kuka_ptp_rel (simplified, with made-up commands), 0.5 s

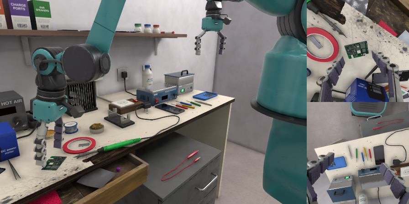R joints -8 29 122 0 90 16, 575 -101 272, 0 0 -100, 14 99 0, 116. L joints 46 56 154 -2 80 13, 429 607 39, 9 15 -99, -86 52 0, 77. Torso joints 203. Camera -146 590 347, 84 -46 -31, -48 -88 1

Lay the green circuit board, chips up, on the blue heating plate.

R: PTP_REL {A1 0.04, A2 -0.20, A3 -0.19, A4 0.00, A5 0.00, A6 -0.04}
L: PTP_REL {A1 -0.03, A2 0.12, A3 0.29, A4 -0.04, A5 -0.19, A6 0.28}
